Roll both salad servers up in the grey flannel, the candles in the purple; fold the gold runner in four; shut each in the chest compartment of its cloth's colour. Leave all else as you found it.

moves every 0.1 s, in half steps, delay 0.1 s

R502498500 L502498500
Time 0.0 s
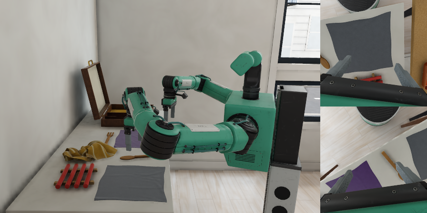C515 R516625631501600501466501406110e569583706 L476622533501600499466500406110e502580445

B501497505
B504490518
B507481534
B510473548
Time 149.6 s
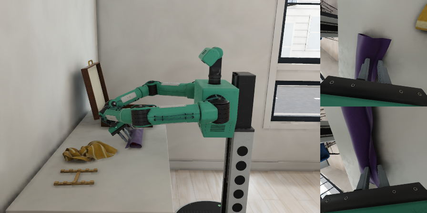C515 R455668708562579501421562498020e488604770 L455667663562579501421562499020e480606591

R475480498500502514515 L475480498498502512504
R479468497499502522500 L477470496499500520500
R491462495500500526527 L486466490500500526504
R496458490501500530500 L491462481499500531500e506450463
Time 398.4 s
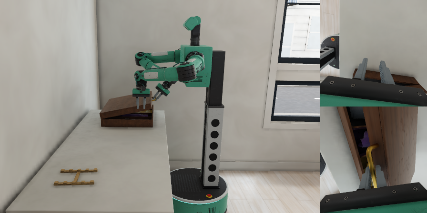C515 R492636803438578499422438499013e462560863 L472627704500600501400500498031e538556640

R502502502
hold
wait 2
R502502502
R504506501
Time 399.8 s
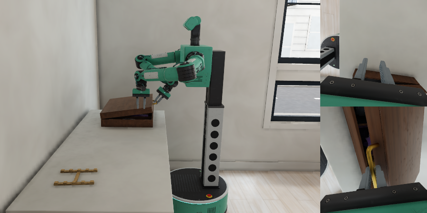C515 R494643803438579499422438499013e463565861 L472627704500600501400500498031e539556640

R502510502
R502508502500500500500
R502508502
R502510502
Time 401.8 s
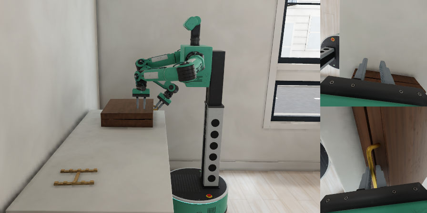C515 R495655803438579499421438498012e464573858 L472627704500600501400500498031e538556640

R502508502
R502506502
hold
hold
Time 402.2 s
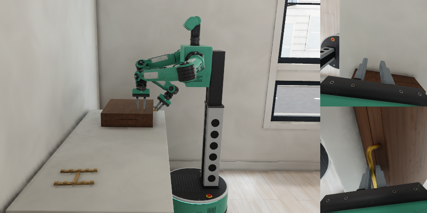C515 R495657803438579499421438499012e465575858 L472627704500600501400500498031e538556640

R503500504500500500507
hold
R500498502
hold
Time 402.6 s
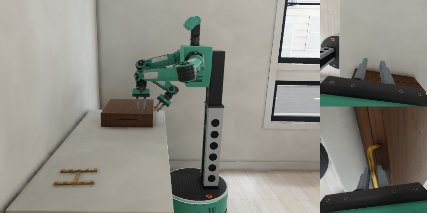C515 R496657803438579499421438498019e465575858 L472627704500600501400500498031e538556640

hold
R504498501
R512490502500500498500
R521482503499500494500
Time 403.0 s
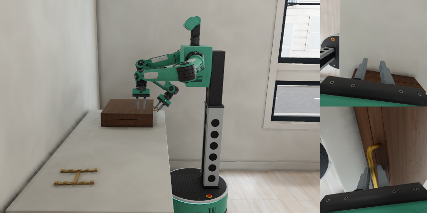C515 R496657803439579499421438498019e465575858 L472627704500600501400500498031e538556640

R527472502499500492500
R527466502500500490507
R518460501499500484500
R511458502501500480506
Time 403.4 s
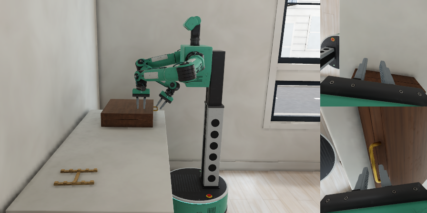C515 R501651803445583499417445499026e464573859 L472627704500600501400500498031e539556640

R505456503501500478500
R502454502500500476505
R500454502501500478500e495452545
R501456504499500478504e499454547
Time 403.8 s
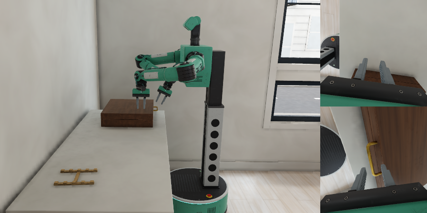C515 R501641803460592500408460499037e463565868 L472627704500600501400500498031e538556640

R499456506499498480500
R493458509499498482504
R490458514501500482500
R490460516501500482503
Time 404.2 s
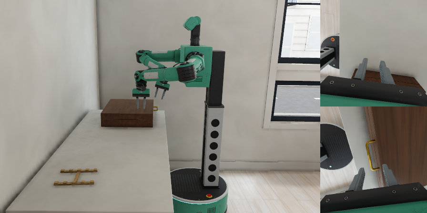C515 R500631804475597499403475498045e463556878 L472627704500600501400500498031e539556640

R490462516499500484500
R490468514500500486500
R490474512500500488500
R494482511501500492500
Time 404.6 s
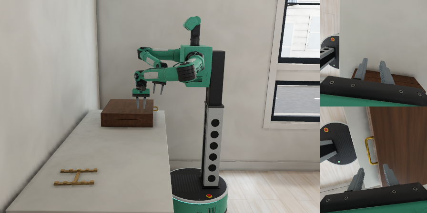C515 R497624807487599500401487498048e466549889 L472627704500600501400500498031e539556640

R499490506499500496500
hold
hold
hold
hold
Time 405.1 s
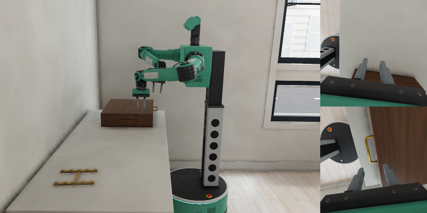C515 R497622808490599500401490498048e467548892 L472627704500600501400500498031e539556640

R501500504
hold
hold
R502500502
hold
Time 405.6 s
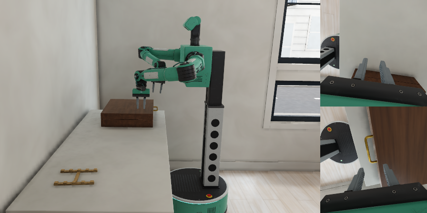C515 R497622808489599500401489498048e467548893 L472627704500600501400500498031e539556640

hold
hold
hold
hold
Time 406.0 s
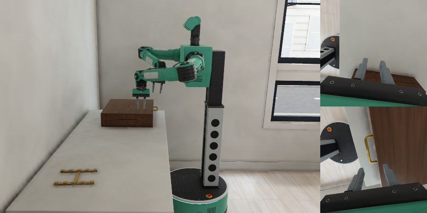C515 R497622808489599500401489498048e467548892 L472627704500600501400500498031e539556640

hold
hold
hold
hold
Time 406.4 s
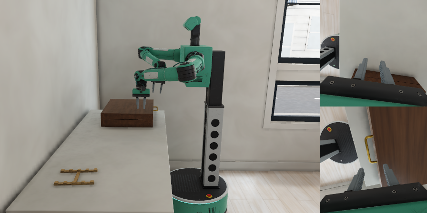C515 R497622808489599500401489498048e467548892 L472627704500600501400500498031e539556640

done
